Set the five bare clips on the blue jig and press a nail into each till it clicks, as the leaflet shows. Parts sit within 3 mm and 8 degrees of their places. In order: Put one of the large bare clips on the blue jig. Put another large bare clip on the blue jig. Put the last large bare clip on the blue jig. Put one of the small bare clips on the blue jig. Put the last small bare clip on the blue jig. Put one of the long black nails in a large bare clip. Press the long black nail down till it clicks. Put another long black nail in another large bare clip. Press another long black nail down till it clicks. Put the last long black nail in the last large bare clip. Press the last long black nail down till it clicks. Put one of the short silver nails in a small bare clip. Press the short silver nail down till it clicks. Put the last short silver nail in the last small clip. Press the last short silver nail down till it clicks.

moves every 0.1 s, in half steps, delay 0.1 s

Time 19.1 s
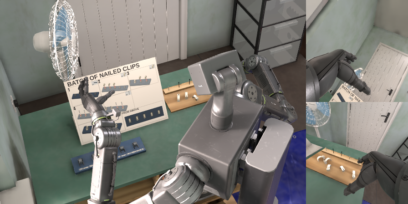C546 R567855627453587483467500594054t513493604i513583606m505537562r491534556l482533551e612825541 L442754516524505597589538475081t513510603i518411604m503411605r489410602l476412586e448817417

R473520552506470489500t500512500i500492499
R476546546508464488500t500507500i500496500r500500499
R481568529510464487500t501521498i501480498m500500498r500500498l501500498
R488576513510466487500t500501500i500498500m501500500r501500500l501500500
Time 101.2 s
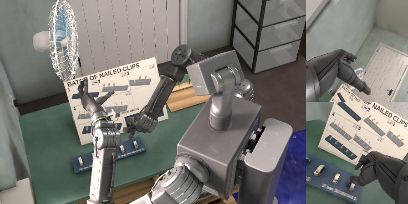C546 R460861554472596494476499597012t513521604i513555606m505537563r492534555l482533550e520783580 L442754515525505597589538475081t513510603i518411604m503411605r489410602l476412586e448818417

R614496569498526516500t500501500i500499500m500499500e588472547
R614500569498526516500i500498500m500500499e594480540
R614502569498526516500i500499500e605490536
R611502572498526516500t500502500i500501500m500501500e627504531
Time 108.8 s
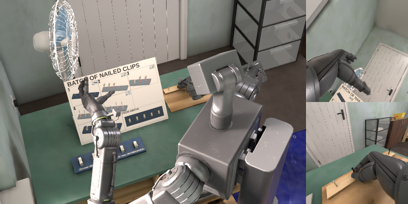C546 R515877641438569536550500586000t513531604i514545606m505537561r492534554l482533549e588806580 L442754516524505597589538475081t513510603i518411604m503411605r489410602l476412586e448817417

R501472497e511492500
R501460497500498500500e519486499
R500444485500494500500e530478499
R499428466500488500500e541462501
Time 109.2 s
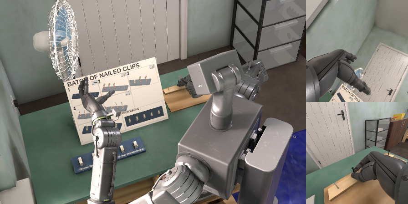C546 R515873641438569536550500587000t513531604i514545606m505537561r492534554l482533549e589804580 L442754516524505597589538475081t513510603i518411604m503411605r489410602l476412586e448817417

R497430434500482500500e548460496
R493446402500478500500e549472487
R492468378501476502500e548494474
R492484367501476502500e548520459
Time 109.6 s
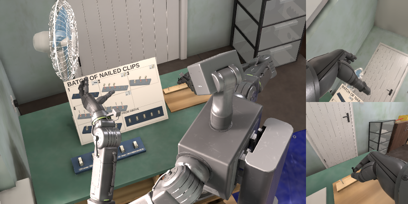C546 R515862631435570530542500591000t513531604i514545606m505537561r492534554l482533549e597798580 L442754516525505597589538475081t513510603i518411604m503411605r489410602l476412586e448818417

R491494366501474502500e549542446
R490498366501474502500e548560431
R480500368501472502500e537572425
R466498372500472500500e518566437
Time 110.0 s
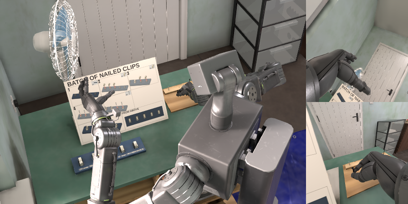C546 R513860607431569520528500596000t513531604i514545606m505537561r492534554l482533549e606803571 L442755516525505597589538475081t513510603i518411604m503411605r489410602l476412586e448818417

R448498376500470500500e496560457
R434498384501470502500e474556474
R420500392499470503500e458560480
R410500400499470503500e444562484
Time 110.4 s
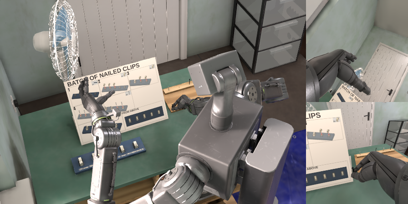C546 R505860586429570509511499599000t513531604i514545606m505537561r492534554l482533549e606814562 L442754516524505597589538475081t513510603i518411604m503411605r489410602l476412586e448818417

R403498408498468501500e432564486
R395498415500468500500e420562489
R389498422500468500500e410556491
R384498426498468501500e403550494
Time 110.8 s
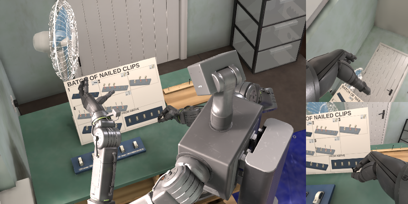C546 R488860569428569496494499600000t513531604i514545606m505537561r492534554l482533549e595826559 L442755516524505597589538476081t513510603i518411604m503411605r489410602l476412586e448818417

R382498431498468501500e396542494
R380498436498468501500e393536496
R377496441500468500500e388526495
R377498441500470500500e386518494
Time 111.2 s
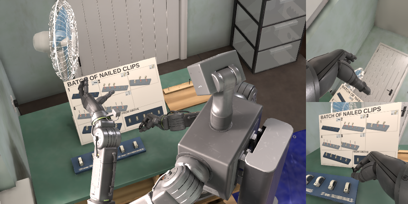C546 R467860557430569482475500597000t513531604i514545606m505537561r492534554l482533549e578834558 L442754516524505597589538476081t513510603i518411604m503411605r489410602l476412586e448818417

R377496441501470502500e385510492
R377498441500472500500e384504490
R376496444498472501500e381496487
R376496444498472501500e379488484
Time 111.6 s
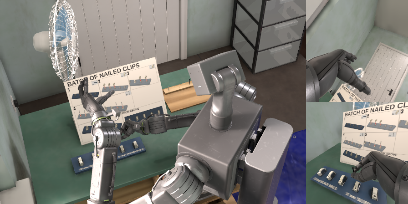C546 R446861546434569471459499591000t513531604i514545606m505537561r492534554l482533549e558837556 L442755516524505597589538476081t513510603i518411604m503411605r489410602l476412586e448818417

R376498444500474500500e380480479
R378498443500474500500
R383502445500476500500e384462473
R394506450501480502500t500502499e391458470
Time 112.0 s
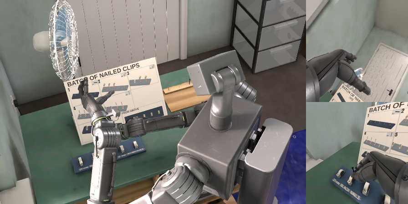C546 R424861536440569460445500583000t513531604i514545606m505537561r492534554l482533549e537834552 L442755516524505597589538476081t513510603i518411604m503411605r489410602l476412586e448818417

R415516461501484502500
R444530473
R471534486
R489530494t500501500
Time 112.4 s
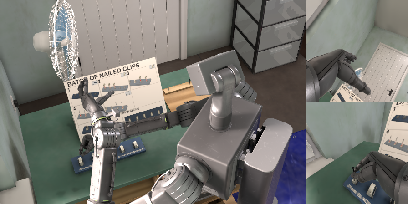C546 R408864528444569454436500577000t513532604i514545606m505537561r492534554l482533549e521828547 L442755515524505597589538476081t513510603i518411604m503411605r489410602l476412586e448818417

R497520499
R502510499500500500500
hold
hold
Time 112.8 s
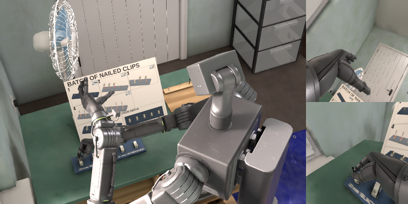C546 R406868528444569454436500577000t513531604i514545606m505537561r492534554l482533549e519829544 L442754515524505597589538476081t513510603i518411604m503411605r489410602l476412586e448818417

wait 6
R503498503
hold
hold
hold
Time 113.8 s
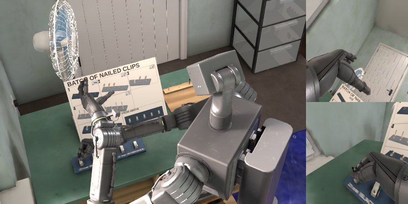C546 R406868528445569454436500577000t513531604i514545606m505537561r492534554l482533549e519829544 L442754516524505597589538476081t513510603i518411604m503411605r489410602l476412586e448818417

R503502501499500503500
R503506501496500506500
R503510501
R503510501
R501510502
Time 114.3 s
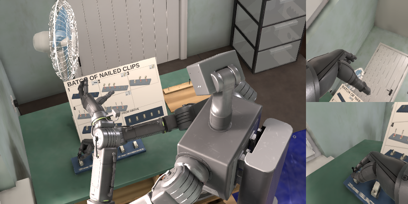C546 R406869528443567453436500577000t513531604i514545606m505537561r492534554l482533549e520829544 L442754515524505597589538476081t513510603i518411604m503411605r489410602l476412586e448818417

R502510499
R502510499
R502510499
R502506499
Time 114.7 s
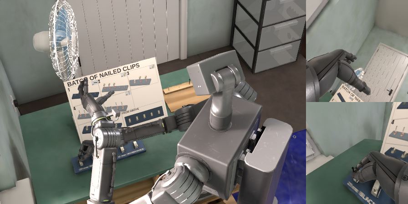C546 R406871528443567452436500577000t513531604i514545606m505537561r492534554l482533549e520830543 L442754515524505597589538476081t513510603i518411604m503411605r489410602l476412586e448818417

hold
hold
hold
R503500501t500501500i500499500
Rt500499500i500499500
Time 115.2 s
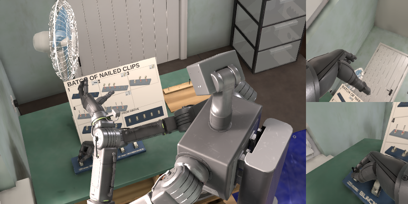C546 R406872528443567452436500577000t513531604i514545606m505537561r492534554l482533549e520830542 L442754515524505597589538476081t513510603i518411604m503411605r489410602l476412586e448818417

Ri500501500
R502500499t500498500i500502500
Rt500498500i500503500
Rt500497500i499505500
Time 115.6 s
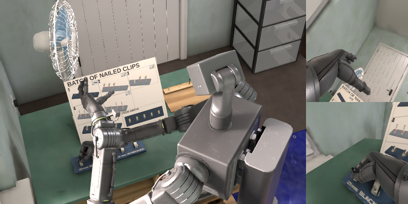C546 R406873528443567452436500577000t513530605i514544606m505537561r492534554l482533549e519830542 L442754515524505597589538476081t513510603i518411604m503411605r489410602l476412586e448818417

Rt500493500i499511500m500500501r500500501
Rt500494500l500500501
Rt500497500i499508499
hold
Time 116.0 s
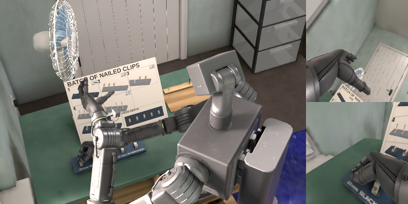C546 R406873528443567452436500577007t513524605i513551606m505537562r492534555l482533549e519830542 L442754515524505597589538476081t513510603i518411604m503411605r489410602l476412586e448818417

hold
hold
hold
R503488501501500502500
R504476499504500505500
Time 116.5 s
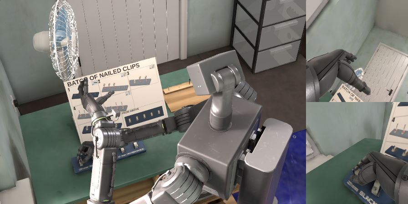C546 R406873528443567452436500577009t513524605i513554605m505537562r492534555l482533550e519830542 L442754515524505597589538476081t513510603i518411604m503411605r489410602l476412586e448818417

R505470496509500507500
R510470492513500510500
R514478486513500512500
R519486482514500514500
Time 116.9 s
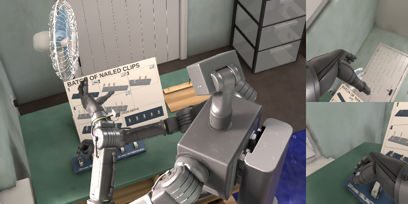C546 R407868528440567456436493576009t513524605i513554605m505537562r492534555l482533550e521831542 L442754515524505597589538475081t513510603i518411604m503411605r489410602l476412586e448818417

R517496483511500511500e519516488
R513502488507500508500
R508510493
R505514496
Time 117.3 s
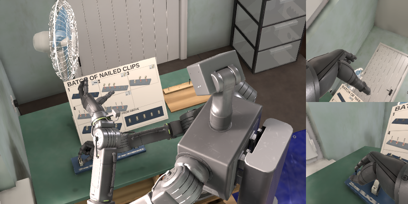C546 R409868525436566460437484576009t513524605i513554605m505537562r492534555l482533550e525834540 L442754515524505597589538476081t513510603i518411604m503411605r489410602l476412586e448818417

R504516499
R503518501
R503518501
hold
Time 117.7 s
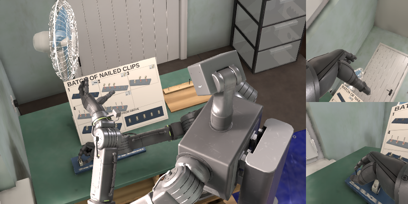C546 R409869525435565461437482575009t513524605i514555605m505537562r492534555l482533550e525835539 L442754515524505597589538476081t513510603i518411604m503411605r489410602l476412586e448817417

hold
Ri498498500
R503508501
R503500501
